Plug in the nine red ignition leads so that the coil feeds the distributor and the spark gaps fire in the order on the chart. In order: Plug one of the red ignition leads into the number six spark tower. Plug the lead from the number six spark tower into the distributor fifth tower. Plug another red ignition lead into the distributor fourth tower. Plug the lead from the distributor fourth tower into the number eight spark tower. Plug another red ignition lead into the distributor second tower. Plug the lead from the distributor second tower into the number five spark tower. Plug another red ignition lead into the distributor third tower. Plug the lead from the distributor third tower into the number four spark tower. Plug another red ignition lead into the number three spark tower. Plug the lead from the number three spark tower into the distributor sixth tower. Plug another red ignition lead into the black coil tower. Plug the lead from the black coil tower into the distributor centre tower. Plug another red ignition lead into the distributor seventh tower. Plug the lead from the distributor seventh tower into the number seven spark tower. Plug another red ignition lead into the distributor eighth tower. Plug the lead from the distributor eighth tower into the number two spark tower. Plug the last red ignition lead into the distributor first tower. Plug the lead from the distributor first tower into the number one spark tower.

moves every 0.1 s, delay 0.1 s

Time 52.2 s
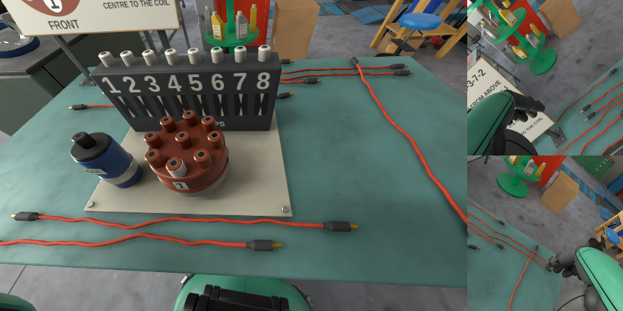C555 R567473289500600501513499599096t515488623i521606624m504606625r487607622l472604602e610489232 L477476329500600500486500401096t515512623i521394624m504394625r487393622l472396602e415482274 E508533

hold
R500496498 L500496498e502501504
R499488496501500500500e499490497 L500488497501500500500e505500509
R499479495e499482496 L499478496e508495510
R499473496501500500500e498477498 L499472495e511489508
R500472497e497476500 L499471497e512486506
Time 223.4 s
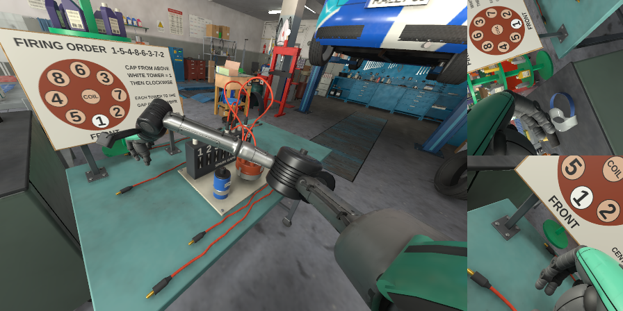C532 R433581356493599512420487558024t515527624i523566625m506566625r490541566l478539559e538552319 L374524264423564498482475405024t515473624i524434625m507434625r490460566l479461560e382534180 E470522

R482542491481501513500e496525492
R490534494487501509500e499520493
R496521497493501506500e501513496
R499509499
hold
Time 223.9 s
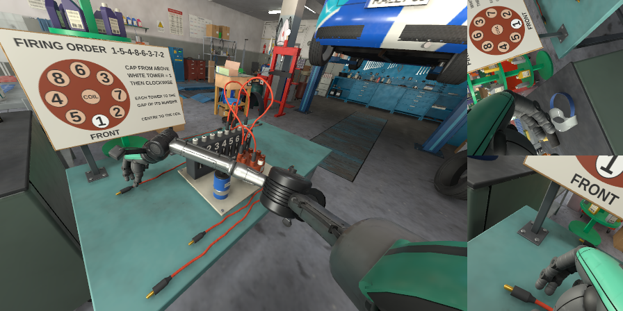C532 R425598352476596487423489563024t515527624i523566625m506566625r490541566l478539559e536564316 L374524265424564498482475405024t515473624i524434625m507434625r490460566l479461560e382534180 E470522

R501500500500500500500
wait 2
R495501499500499499500
R485504497500498499500
R483507496
R490509495500499500500
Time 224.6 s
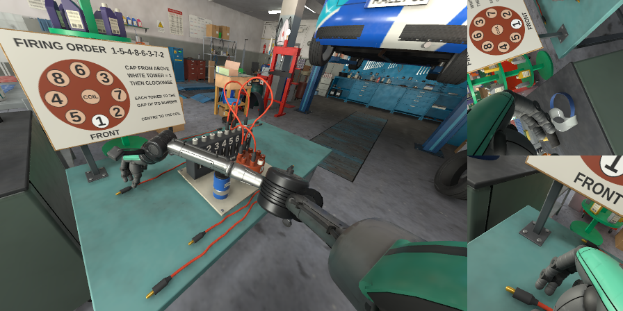C532 R422599351477596486422490562024t515527624i523566625m506566625r490541566l478539559e533564315 L374524265423564498482475405024t515473624i524434625m507434625r490460566l479461560e382534180 E470522

R497510497
R500510498
R500508499
R499506499
R500504500
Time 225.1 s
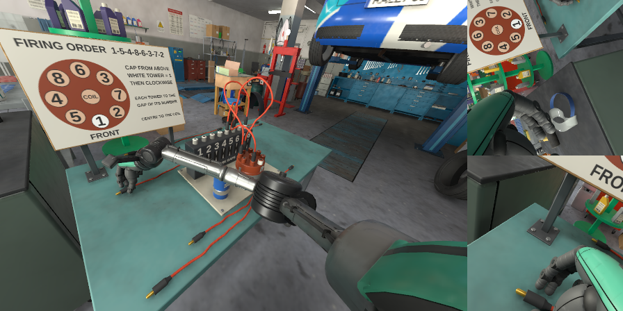C532 R420604350477596486421490561024t515527624i523566625m506566625r490541566l478539559e530566314 L374524265423564498482475405024t515473624i524434625m507434625r490460566l479461560e382534180 E470522

hold
R500503500
hold
Ri500499500
Rt500504500i500495500m500495500
hold
Ri500495500m500495500
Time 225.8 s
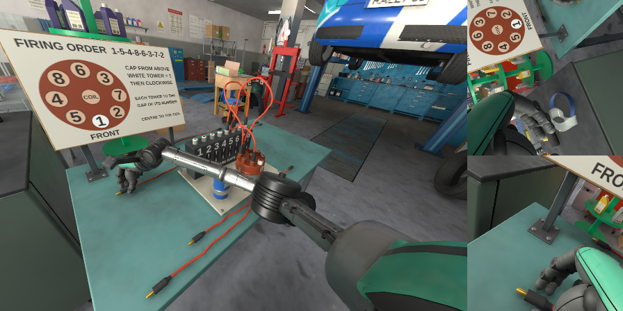C532 R420604350477596486421490561023t515528624i523564626m506566625r490541566l478539559e530566314 L374524265423564498482475405024t515473624i524434625m507434625r490460566l479461560e382534181 E470522

R500502500t500504500i500494500m500495500
Ri500494500m500495500
Rt500504500i500500499m500495500
Rt499500500i500499499m500499500
Rt500510497i499493498m500496498r500500499
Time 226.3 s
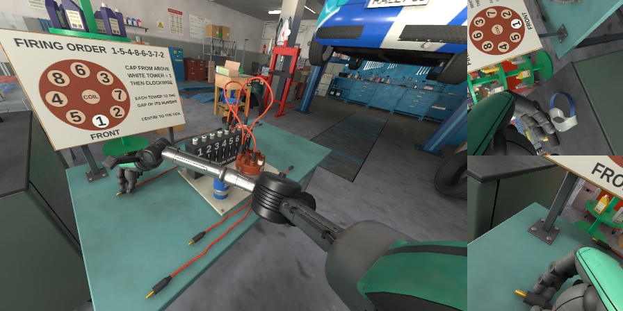C532 R420604350477596486421490561012t516531625i524558626m506558626r490541566l478539559e530566314 L374524264423564498482475405024t515473624i524434625m507434625r490460566l479461560e382534181 E470522

R500503500t501520493i498488496m499492495r500500497l501500497
Rt502526490i497486495m499488494
Rr500500497
Rr500500497l501501498
Rl501501498
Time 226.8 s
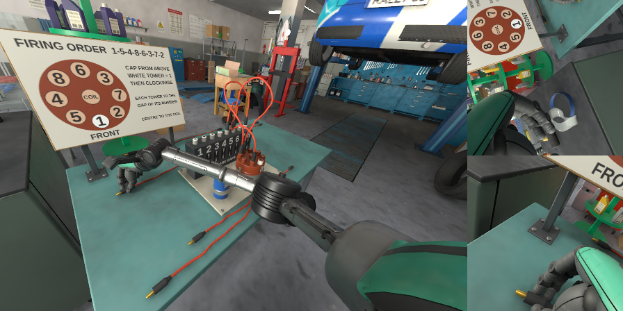C532 R419604350476596486421490561009t515533624i523557625m506557625r490541563l479539557e530566314 L374524265423564498482475405024t515473624i524434625m507434625r490460566l479461560e382534181 E470522

Ri498486495r500500497l500501498
R500500500
R500492500499499500500r500501497l500500498
R499480499498499500500
R494471484496497499500t502517494i498491496m500492496r500501497l500501498
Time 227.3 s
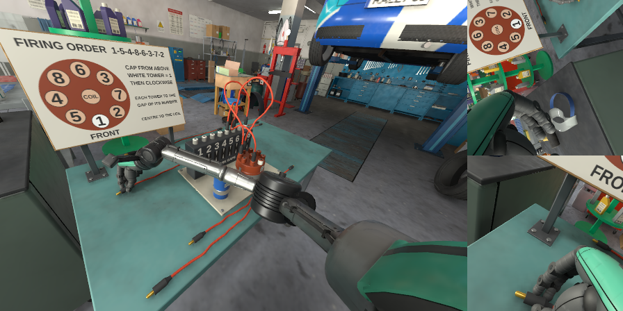C532 R420602350476596485421490561009t515533624i524556626m506557625r490541559l479540553e530566313 L374524264424564498482475405024t515473624i524434625m507434625r490460566l479461560e382534180 E470522

R485468461494493499500
R479472445492490499500t502518494i498490496r500501498l500501499
R478477439492490499500t502517494i498491496l500501499
R479482436491490499500t503519493i498489496m499491496r499502499e482495494
R482485435491490499500t503522492i498488496m499490495
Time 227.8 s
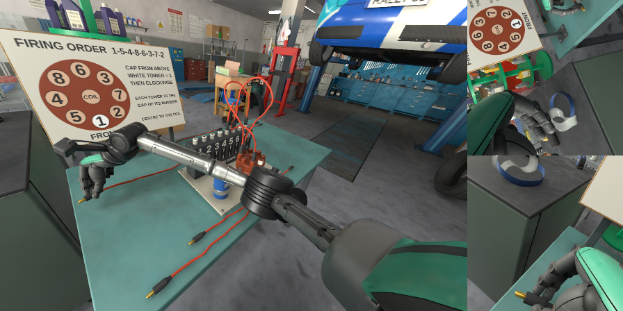C532 R411588326481594470413498550009t515533624i523556625m507558625r490542556l478542551e524562313 L374524265424564498482475405024t515473624i524434625m507434625r490460566l479461560e382534181 E470522

R484486434492490498500t503524490i498487495m499488494
R486487433492490498500
R489487433492490498500t503520492i497489495m499490495
R492488433492490498500t503522492i497488495m498489495
R495488432493490498500t503520493i497489496m498490495e482495490
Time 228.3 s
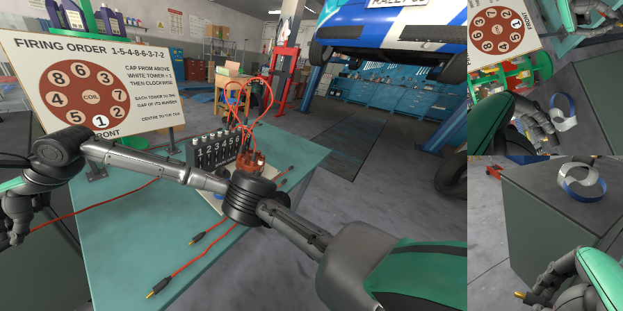C532 R404582290491588454406507533009t515533624i524556625m507558625r490543556l478542551e514562308 L374524265424564498482475405024t515473624i524434625m507434625r490460566l479461560e382534180 E470522

R499488431493490497500t503523491i497488495m499489494e485482496
R504488432493490496500t503520493i497489496m500490496e488470501
R509488434493490496500t503523492i497487495m500489495e489465501
R517487437493489495500t503524491e492462502
R527485441493489493500i498487494m498488494e496459502
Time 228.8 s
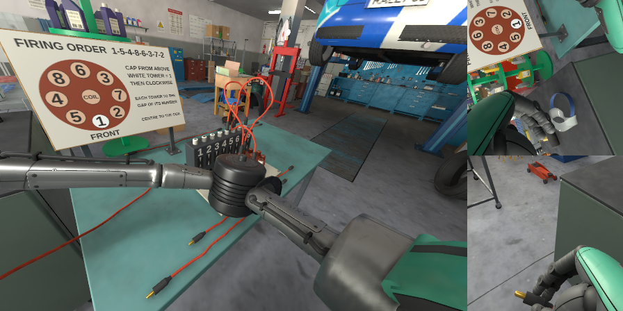C532 R406575253506582443402516513009t515533624i523556626m507558625r490543556l478542551e506551306 L374524265423564498482475405024t515473624i524434625m507434625r490460566l479461560e382534180 E470522

R540485453494489490500m498488494e503461505
R553484468496489489500e512473509
R561486485498490488500e521486514
R565486500500491487500
R566488512502492487500
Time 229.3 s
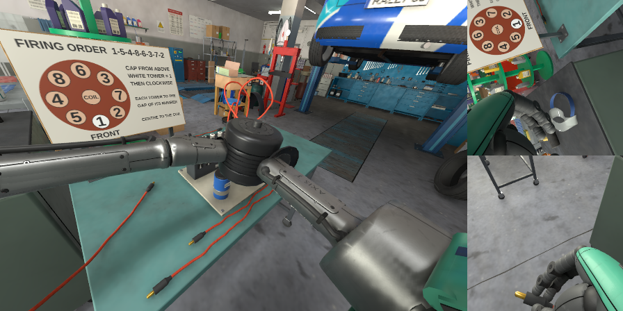C532 R432568235531575442406534494008t515534624i524555625m506557625r490543556l478542551e510535310 L374524265424564498482476405024t515473624i524434625m507434625r490460566l479461560e382534181 E470522

R565489521503493488500
R563491528504494489500e542493518
R561493533505495489500e546492516
R558494539507497490500e549495513
R554496544508498492500e552495509
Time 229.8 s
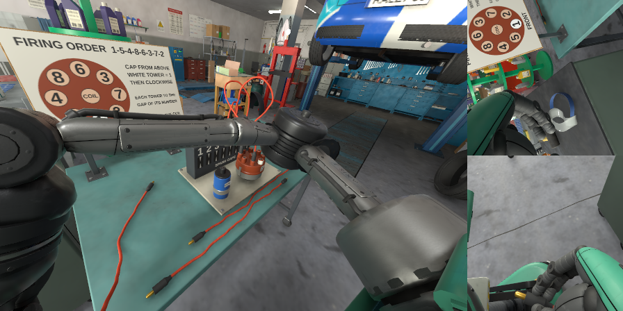C532 R466563247551570450416553489008t515534624i524555625m506557625r490543556l478542551e531532319 L374524264424564498482475405024t515473624i524434625m507434625r490460566l479461560e382534180 E470522

R551499549509500493500e554495505
R548499552510501494500e554496501
R546499554511502496500e557493496
R544499556512503497500e556492491
R543499557514504499500e555497487
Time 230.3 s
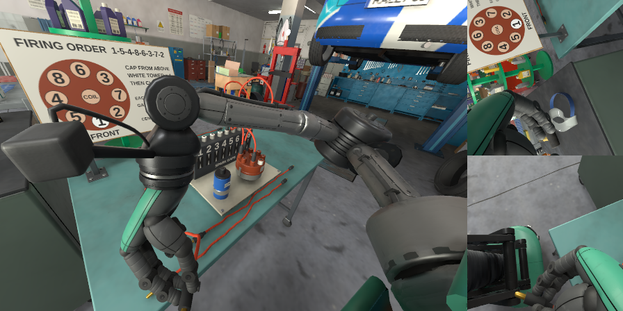C532 R492563274556573461421562501008t515534624i524555625m506557625r490543556l478542551e560530320 L374524265424564498482475405024t515473624i524434625m507434625r490460566l479461560e382534180 E470522

R542498557516504500500e552500484
R539498559518504501500e546502482
R535498561521504502500e540503481
R529497563524504502500e534502482
R522495563527504502500t505524490
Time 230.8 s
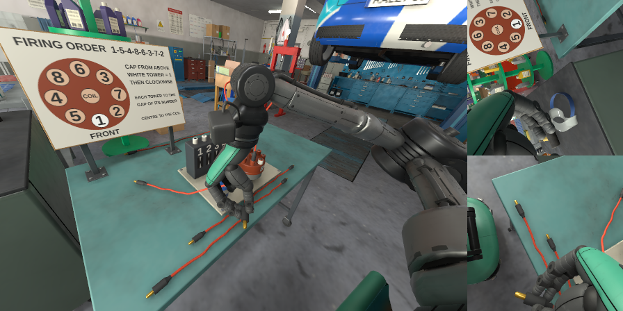C532 R512563305552583481421556526008t515534624i524555625m506558625r490543556l478542551e586529312 L374523264424564498482475405024t515473624i524434625m507434625r490460566l479461560e382534180 E470522

R513493561529503501500
R505493557531502499500
R498492552531501497500
R494491547531500495500
R491492542531500494500
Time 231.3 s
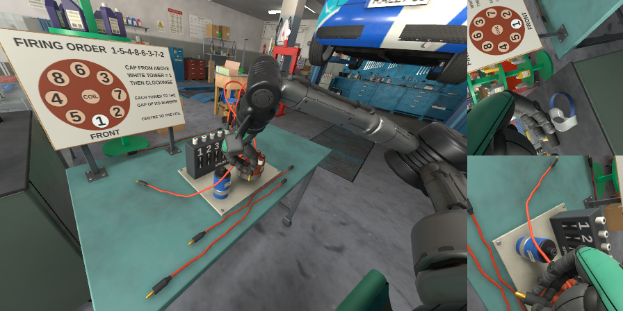C532 R515559336553582522423536554008t515534624i524555625m506558625r490543556l478542551e591530309 L374524264423564498482475405024t515473625i524434625m507434625r490460566l479461560e382534180 E470522

R490493538531501493500e484497509
R490496536530501493500e486498508
R491499535530501492500e487501508
R497507535530501492500
R505518536530501492500
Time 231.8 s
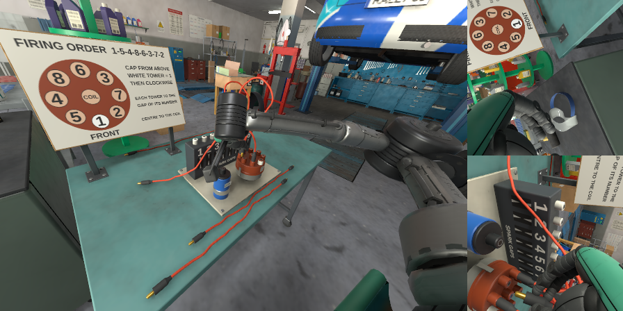C532 R511557356564552557428513568008t515534624i524555625m506558625r490543556l478542551e583529313 L374524265423564498482475405024t515473624i524434625m507434625r490460566l479461560e382534180 E470522

R510523531525500493500
R513522522517500495500t504523491i496487495m500488493
R511515512509500497500
R506507505t504519493i497488495m500489494
Rt503516495i499490496m499492496
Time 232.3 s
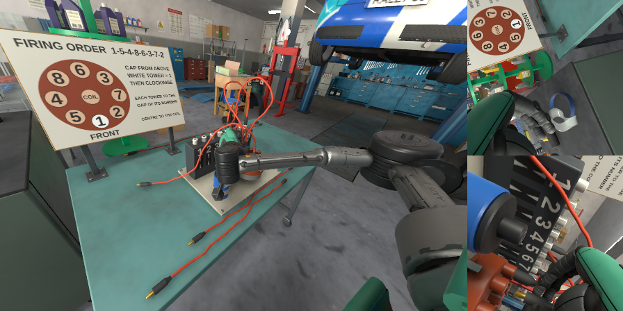C532 R515565368568527568430498571008t516534624i523556625m506557625r490543556l478542551e583536314 L374524265423564498482475405024t515473624i524434625m507434625r490460566l479461560e382534180 E470522

Rt502516495
Ri498490496
hold
R500500499499500501500
R500501499497500504500
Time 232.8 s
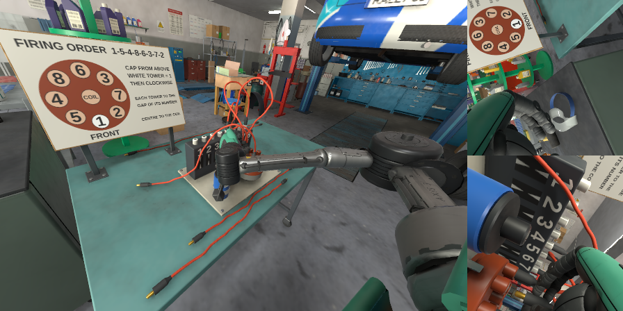C532 R516566369568526568430498571008t516533624i524555625m506557625r490543556l478542551e583536314 L374524265423564498482475405024t515473624i524434625m507434625r490460566l479461560e382534180 E470522

R500502498495500506500
R500502498494500506500
R500502499495500504500
R500502500
R501503500
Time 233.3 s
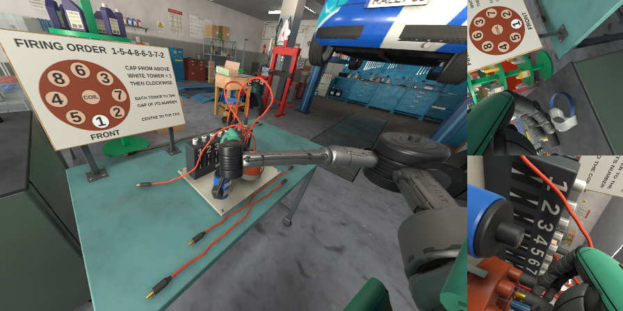C532 R516567368565537566430498571008t516533624i524555625m506557625r490543556l478542551e585536313 L374524265423564498482475405024t515473625i524434625m507434625r490460566l479461560e382534180 E470522

R501504500
R500504500
R500505500
hold
hold
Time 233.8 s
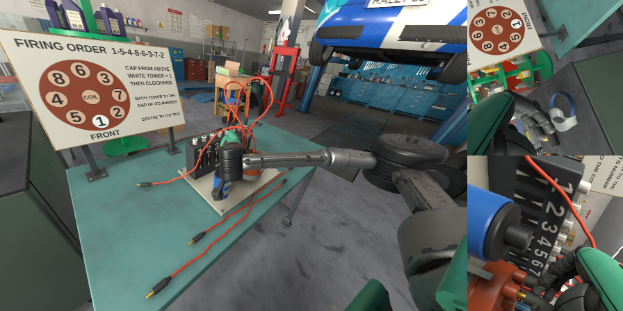C532 R516569368565537566430498571008t516533624i524555625m506557625r490543556l478542551e585537313 L374524265424564498482475405024t515473624i524434625m507434625r490460566l479461560e382534180 E470522

Rt502520493i498489496m500492496
Rt502522492i497488495m500491496
Rt503524491i497487495m500490495
R501503500500500501500t504534484i496482491m499485492
R501504500500500502500t505535483i497481491m499484491
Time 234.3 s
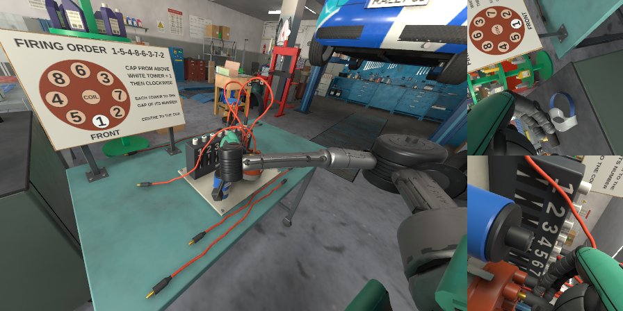C532 R516569368565537566430497571008t515533624i523555625m506557625r490543556l478542551e585537313 L374524265424564498482475405024t515473624i524434625m507434625r490460566l479461560e382534180 E470522

R502506500499500504500t505537481i496480490m499482490
R502508500499500505500t506536482m501481490
R503509500499500506500
R504510500499500506500m497482491
R504511500499500505500
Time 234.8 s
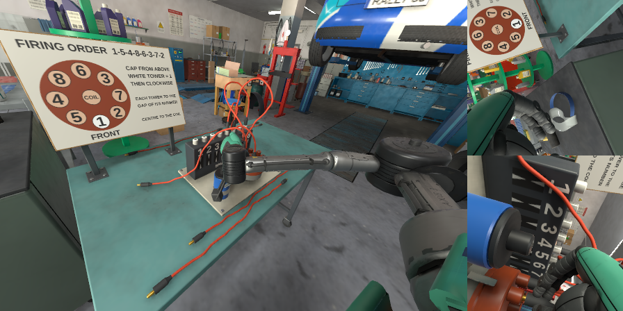C532 R516571368562542566430492571007t514534624i523554625m507557625r490543556l478542551e586538313 L374524265424564498482476405024t515473624i524434625m507434625r490460566l479461560e382534181 E470522

R503513500499500505500
R503511500499501504500
Ri497482492m498481490
hold
hold
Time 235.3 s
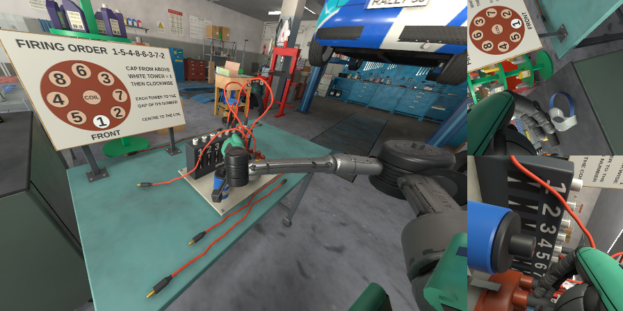C532 R516573368559546567431486571007t511535623i521554625m507558626r490543556l478542551e588539312 L374524265424564498482476405024t515473624i524434625m507434625r490460566l479461560e382534181 E470522

R504507501498500499500
R503505501498500496500
R502502501498500492500
R501500501499501490500
R500497501500501490500t508536482i500481491
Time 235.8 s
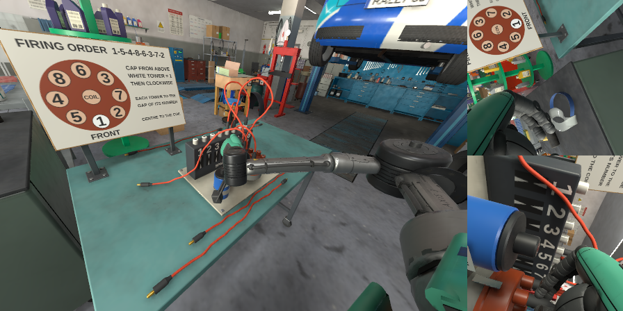C532 R516573368562542566430492571007t511534624i520554625m506558626r490543556l478542551e587539312 L374524265424564498482475405024t515473624i524434625m507434625r490460566l479461560e382534181 E470522

R501497501500500493500
R501497501
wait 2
R500499500500500500500
hold
Rt505537481m498482490
R501499500
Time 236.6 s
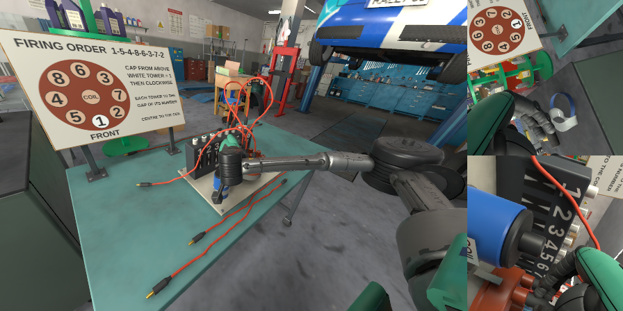C532 R515572368565538566429498571007t513534624i521554625m507557626r490543556l478542551e585538313 L374524265423564498482475405024t515473624i524434625m507434625r490460566l479461560e382534180 E470522

Rt503532485i499484492m497485491
Rt501514495i500494497m496492496
Rt500499500i499501500m499500500
Ri499501500m501501500
Rt500499500i499502500m500502500
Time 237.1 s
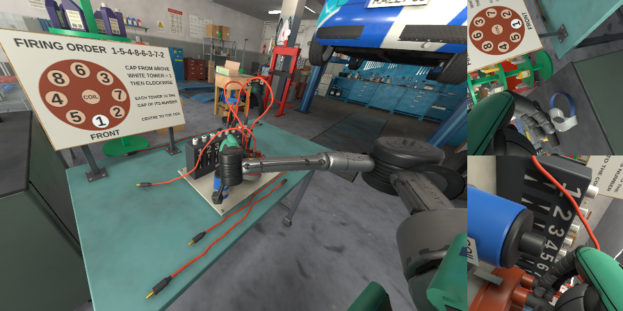C532 R515572368565538566429498571008t513533624i522554625m506558626r490543556l478542551e585538313 L374524265424564498482475405024t515473624i524434625m507434625r490460566l479461560e382534180 E470522

Rt500499500i499502500m499502500
Rt500497499i499505500m500505499
Rt501495500i501509501m500506500r500499502l500499501
Rt502497500i502509500m500504500r500498506l501498505
Rt502500501i503505500r500498504l500498504
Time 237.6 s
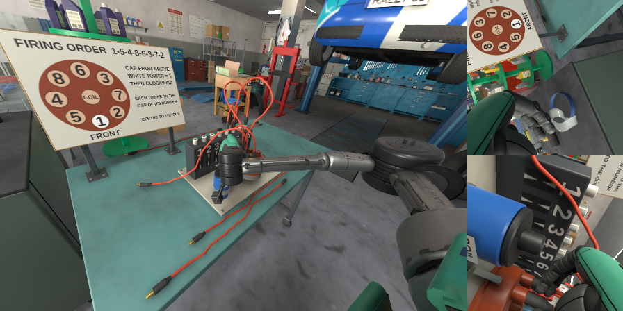C532 R515572368565538566429498571021t513528624i521562625m507565626r490543557l478541551e585538313 L374524265423564498482475405024t515473625i524434625m507434625r490460566l479461560e382534180 E470522

R499500499i502501500m499500500r500498506l501498506
R493494492500500501500r500499505
R485487482499499503500r500499505l501500504
R477483466495498509500r500500502
R470484451491497515500t500499500i500501500m500501500r500500501
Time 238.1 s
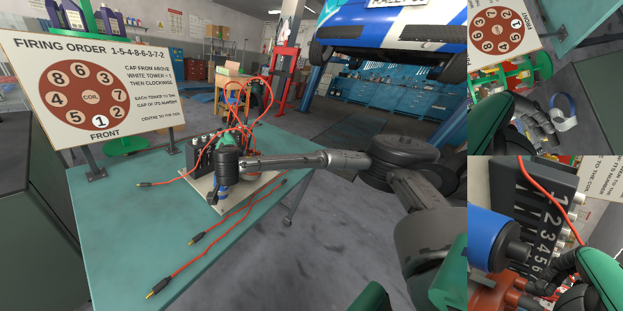C532 R511569363563541566429497570022t515529625i523565626m506565626r490540565l479539559e583538314 L374524265423564498482475405024t515473624i524434625m507434625r490460566l479461560e382534180 E470522

R461487451488497520500e479494509
R453491461487499523500e469494511
R449497476486502525500
R448502488485505526500
R449508498486507525500
